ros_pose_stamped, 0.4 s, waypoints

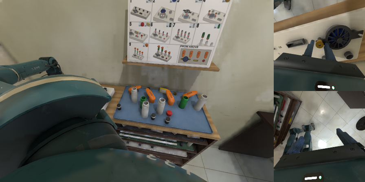R 283 -361 257, 0 0 -100, 0 -100 0, 110. L 40 741 96, 0 -1 -100, -22 98 -1, 35. Base. Head 49 41. Camera 84 64 531, 49 57 -66, 76 -65 0
right_pose: {position: {x: 0.2825, y: -0.3613, z: 0.2572}, orientation: {x: -1.000, y: 0.000, z: 0.000, w: 0.000}}
right_gripper: {position: 0.1100}
left_pose: {position: {x: 0.0401, y: 0.7406, z: 0.0962}, orientation: {x: 0.108, y: -0.994, z: 0.003, w: 0.000}}
left_gripper: {position: 0.0345}
base: {forward: 0.0000, left: 0.0000, turn_left: 0.000}
head: {pan: 0.862, tilt: 0.720}

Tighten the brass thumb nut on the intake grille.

right_pose: {position: {x: 0.2822, y: -0.3615, z: 0.2571}, orientation: {x: -1.000, y: 0.000, z: 0.000, w: 0.000}}
left_pose: {position: {x: 0.0392, y: 0.7406, z: 0.0963}, orientation: {x: 0.140, y: -0.990, z: 0.002, w: 0.000}}
left_gripper: {position: 0.0146}
base: {forward: -0.0001, left: 0.0001, turn_left: 0.000}
head: {pan: 0.860, tilt: 0.720}
